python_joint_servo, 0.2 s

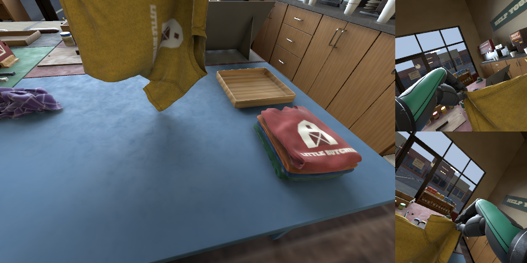R joints 126 26 -68 88 37 -79 62, 668 -59 464, 70 4 -71, 71 -9 70, 0, tips 14 40 125, 22 52 126, 4 51 126, -12 47 121, -28 49 109. L joints 117 51 -62 70 98 -47 3, 715 248 437, 53 -49 -69, -72 17 -67, 0, tips 15 -40 125, 23 -51 126, 3 -50 125, -13 -47 122, -28 -48 110. Torso joints 141. Base. Head -6 30. Camera 205 -10 378, 70 -9 -71, -10 -99 3
right.servo_j([2.203, 0.456, -1.192, 1.531, 0.640, -1.382, 1.086])
right.gripper.move(0.000)
right.move_thumb(0.014, 0.040, 0.125)
right.move_index(0.022, 0.052, 0.126)
right.move_middle(0.004, 0.051, 0.126)
right.move_ring(-0.012, 0.047, 0.121)
right.move_little(-0.028, 0.049, 0.109)
left.servo_j([2.040, 0.882, -1.075, 1.215, 1.718, -0.821, 0.061])
left.gripper.move(0.000)
left.move_thumb(0.015, -0.040, 0.125)
left.move_index(0.023, -0.051, 0.126)
left.move_middle(0.003, -0.050, 0.125)
left.move_ring(-0.013, -0.047, 0.122)
left.move_little(-0.028, -0.048, 0.110)
torso.move(0.141)
base.move(0.000, 0.000, 0.000)
head.move(-0.105, 0.521)

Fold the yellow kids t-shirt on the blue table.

right.servo_j([2.238, 0.436, -1.191, 1.466, 0.633, -1.352, 1.057])
right.move_thumb(0.017, 0.061, 0.117)
right.move_index(0.020, 0.039, 0.121)
right.move_middle(0.004, 0.046, 0.124)
left.servo_j([2.073, 0.789, -1.040, 1.058, 1.794, -0.841, -0.074])
left.move_thumb(0.017, -0.060, 0.118)
left.move_index(0.020, -0.039, 0.121)
left.move_middle(0.004, -0.044, 0.122)
left.move_little(-0.027, -0.049, 0.110)
